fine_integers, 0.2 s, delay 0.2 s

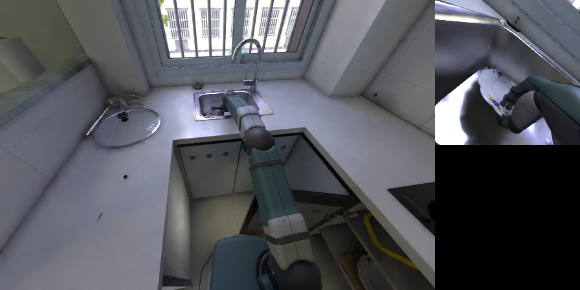R 802 234 703, -3 8 -100, 99 16 -1, 14, tips 15 29 122, 23 57 124, 5 60 125. Base. Head 6 46. Camera 21 181 1272, 69 7 -72, 10 -100 0
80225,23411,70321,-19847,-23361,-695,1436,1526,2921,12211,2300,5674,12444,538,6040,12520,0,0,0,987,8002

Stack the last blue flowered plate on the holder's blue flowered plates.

80556,23494,71982,-19771,-23613,-907,0,1664,4537,11777,2082,4169,11925,509,4297,11764,1,0,3,967,8003
